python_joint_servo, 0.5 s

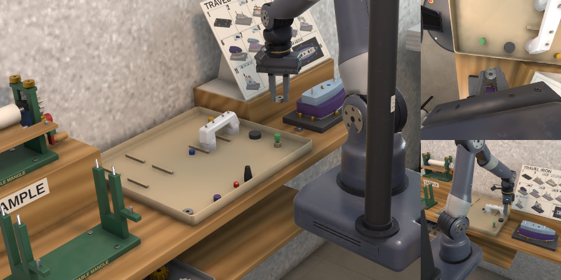R joints 14 22 101 0 57 -132, 422 -90 124, 0 1 -100, 88 47 0, 23. Torso joints 512. Base. Camera -758 1189 850, 68 -59 -44, -68 -73 -8
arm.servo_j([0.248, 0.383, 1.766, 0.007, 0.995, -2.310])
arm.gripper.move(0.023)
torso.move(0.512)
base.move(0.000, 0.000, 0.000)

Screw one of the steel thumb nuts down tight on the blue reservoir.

arm.servo_j([0.525, 0.456, 1.589, -0.005, 1.097, -2.687])
arm.gripper.move(0.013)
